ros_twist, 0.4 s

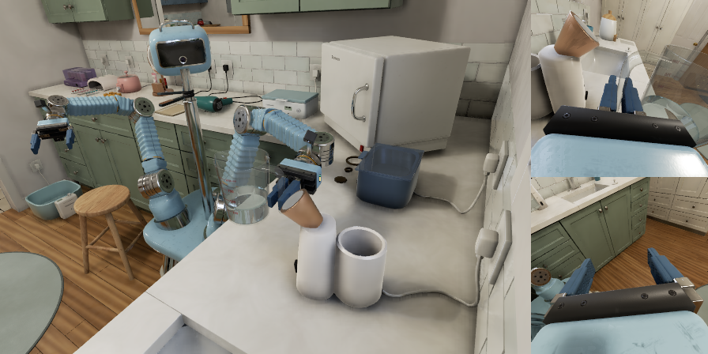R 352 -291 108, 59 72 -35, 78 -63 2, 94. L 314 576 132, 99 2 -11, 2 -100 3, 14. Camera 776 869 495, -72 -50 -49, -54 84 -6

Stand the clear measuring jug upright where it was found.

right_twist: {linear: {x: 0.000, y: 0.000, z: 0.000}, angular: {x: 0.00, y: 0.00, z: 0.00}}
right_gripper: {position: 0.094}
left_twist: {linear: {x: -0.001, y: -0.001, z: 0.002}, angular: {x: -0.01, y: 0.00, z: 0.00}}
left_gripper: {position: 0.001}
